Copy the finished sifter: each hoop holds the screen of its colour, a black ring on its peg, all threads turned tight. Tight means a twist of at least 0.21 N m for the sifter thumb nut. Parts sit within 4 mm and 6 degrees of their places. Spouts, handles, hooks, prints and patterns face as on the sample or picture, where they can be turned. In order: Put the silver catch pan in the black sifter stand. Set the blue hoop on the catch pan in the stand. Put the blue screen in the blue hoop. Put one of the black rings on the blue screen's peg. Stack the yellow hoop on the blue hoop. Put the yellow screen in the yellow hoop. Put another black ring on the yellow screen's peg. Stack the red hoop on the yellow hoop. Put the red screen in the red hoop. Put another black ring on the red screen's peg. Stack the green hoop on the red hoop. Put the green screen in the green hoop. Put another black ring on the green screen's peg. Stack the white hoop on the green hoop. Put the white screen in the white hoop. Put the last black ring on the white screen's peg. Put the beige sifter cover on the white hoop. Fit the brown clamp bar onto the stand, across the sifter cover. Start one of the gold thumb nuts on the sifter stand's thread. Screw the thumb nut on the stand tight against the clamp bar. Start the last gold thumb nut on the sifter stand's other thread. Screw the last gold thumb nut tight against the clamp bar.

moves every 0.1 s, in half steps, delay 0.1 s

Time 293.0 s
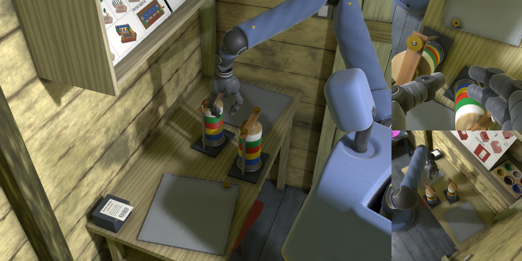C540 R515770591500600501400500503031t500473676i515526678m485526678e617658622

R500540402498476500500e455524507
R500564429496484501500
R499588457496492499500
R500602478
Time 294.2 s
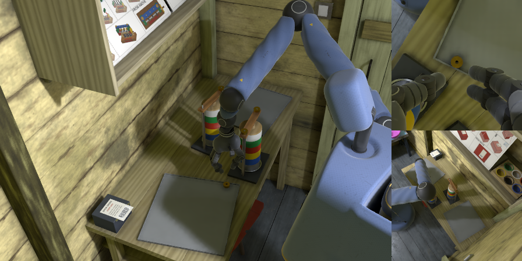C540 R515827569500600500401500484031t500473676i515526678m485526678e586688631

R502560498e480546510
R501538496
R501524496
R502510498
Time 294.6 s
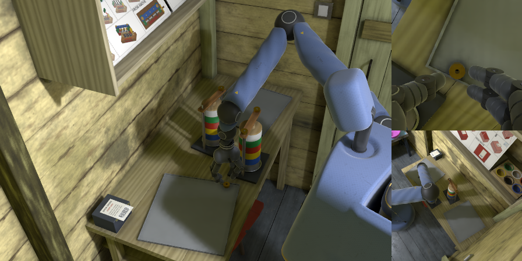C540 R515841569500600500401500484031t500473676i515526678m485526678e581698633

R500502498
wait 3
Rt500503500i500498500m500498500
R502498498t500501500i500499500m500499500
R502502498t500502500i500498500m500498500
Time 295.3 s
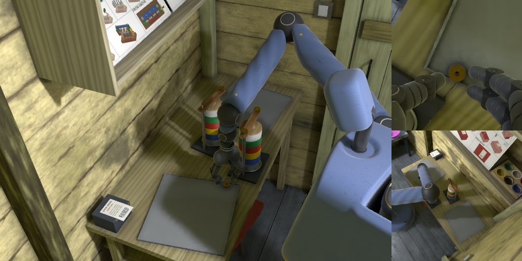C540 R515843569500600500401500484030t500473676i515526678m485526678e580700633

R502508498t500499500i500499500m500500501
R502514498
R502518498
R501516496
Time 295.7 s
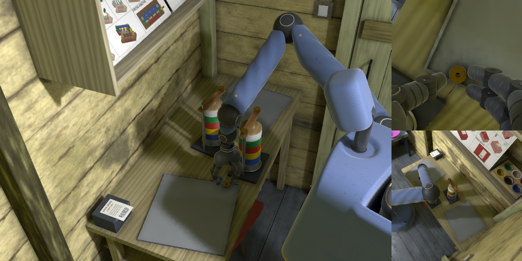C540 R515845569500600500401500484028t500474676i515524678m485525679e580701634

R501512496t500503500i500497500m500494499
R500506498t500504500i500496500
R500502498t500504500i500496500m500494499
Rt500504500i500496500m500497500
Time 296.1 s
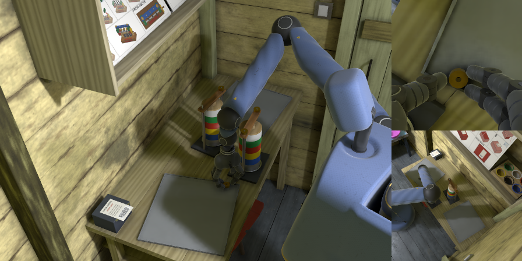C540 R515848569500600500401500484024t500476676i515522678m485522678e579704634

Rt500501500i500499500m500499500
R496498493t500503499i500498499m500497499
R493498487m500498499
R496498489t500501500i500499500m500499500
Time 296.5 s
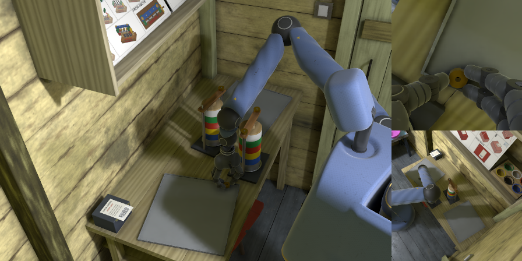C540 R515848569500600500401500484019t500478676i515520678m485519678e578704634

Rt500499500i500501500m500501500
Rt500497500i500503500m500503500
Rt500496500i500505500m500505500
Rt500495500i500505500m500505500
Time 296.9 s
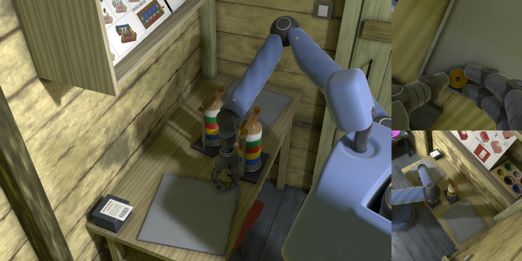C540 R515848568500600500401500484020t500477676i515520677m485520678e577704633

Rt500497500i500504500m500505500
hold
hold
R500502498
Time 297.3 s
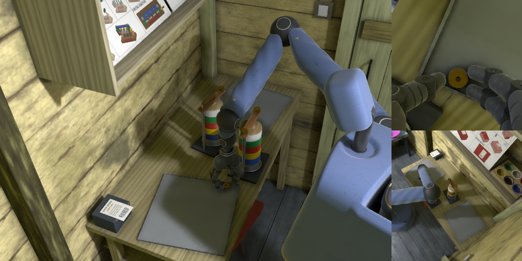C540 R515848568500600500401500484030t500473676i515525677m485525678e577704633

R500504498t500503500i500497500m500496500
R500504498t500504500e498500498
Rt500504500m500496500
Rt500504500i500497500m500496500
